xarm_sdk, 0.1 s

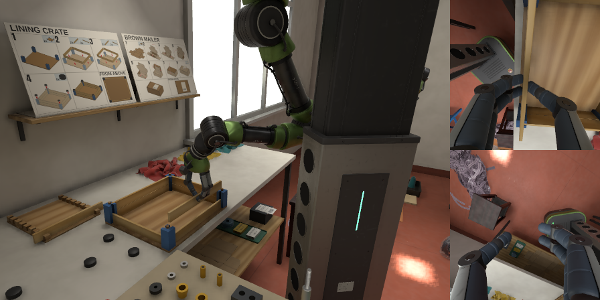R 376 -474 288, 8 -1 -100, -99 11 -8, 44, tips 0 -31 146, 12 30 146, -12 30 146. L 91 396 115, -2 -4 -100, 65 76 -4, 2, tips 0 10 144, 12 -9 145, -12 -9 146. Base. Camera -772 428 553, 94 -13 -31, -13 -99 2
right.set_servo_cartesian([376.5, -473.8, 288.4, -175.1, 0.1, -96.1])
right.set_gripper_position(294)
right.move_thumb(0.0, -30.9, 145.6)
right.move_index(11.5, 29.8, 146.4)
right.move_middle(-11.5, 29.8, 146.4)
left.set_servo_cartesian([90.6, 396.0, 115.0, -177.8, 0.5, 139.8])
left.set_gripper_position(12)
left.move_thumb(0.0, 9.7, 144.4)
left.move_index(11.5, -9.3, 145.3)
left.move_middle(-11.5, -8.8, 146.3)
base.move(0.0, 0.0, 0.0)

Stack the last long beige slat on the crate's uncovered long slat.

right.set_servo_cartesian([376.4, -474.0, 288.3, -175.2, 0.0, -96.1])
right.set_gripper_position(297)
right.move_thumb(0.0, -31.1, 145.9)
right.move_index(11.5, 30.4, 146.9)
right.move_middle(-11.5, 30.4, 146.9)
left.set_servo_cartesian([90.6, 395.2, 106.6, -178.6, 0.7, 140.0])
left.set_gripper_position(0)
left.move_thumb(0.0, -12.5, 133.4)
left.move_index(11.5, 13.8, 131.9)
left.move_middle(-11.5, 15.9, 131.6)
base.move(-0.1, 0.1, 0.0)
